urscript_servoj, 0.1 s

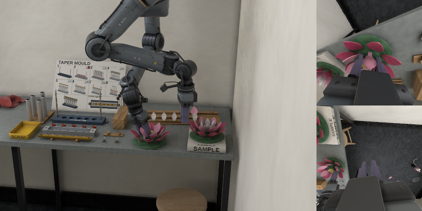R joints -49 -4 -6 129 35 -78 -34, 142 -250 242, 0 0 -100, 0 -100 0, 15. L joints 8 8 -127 72 36 -74 -44, 4 33 59, 31 11 -94, -67 73 -14, 37. Torso joints 747. Base. Camera -158 -1797 898, 11 93 -36, 99 -12 1
servoj([-0.8572, -0.0658, -0.0994, 2.2531, 0.6136, -1.3634, -0.5875]) # right
rq_move(214) # right
servoj([0.1391, 0.1448, -2.2174, 1.2565, 0.6307, -1.2907, -0.7662]) # left
rq_move(154) # left
set_torso([0.747])
set_base([0.000, 0.000, 0.0000])

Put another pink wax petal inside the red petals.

servoj([-0.8580, -0.0657, -0.1003, 2.2531, 0.6138, -1.3627, -0.5872]) # right
servoj([0.1372, 0.1451, -2.2220, 1.2544, 0.6338, -1.2904, -0.7639]) # left
rq_move(165) # left
